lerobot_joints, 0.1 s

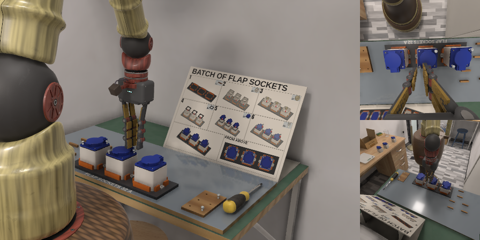R joints -23 21 34 88 0 37 23, 562 226 115, 0 0 -100, -1 100 0, 17. Torso joints 280. Camera -309 -507 559, 79 53 -31, 57 -82 5
{"j1.pos": -23.1, "j2.pos": 20.8, "j3.pos": 33.5, "j4.pos": 88.0, "j5.pos": -0.2, "j6.pos": 37.2, "j7.pos": 22.7, "grip.pos": 13, "t1.pos": 280.4}

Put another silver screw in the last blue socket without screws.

{"j1.pos": -22.8, "j2.pos": 19.5, "j3.pos": 33.0, "j4.pos": 88.6, "j5.pos": -0.3, "j6.pos": 38.4, "j7.pos": 22.5, "grip.pos": 17, "t1.pos": 280.4}
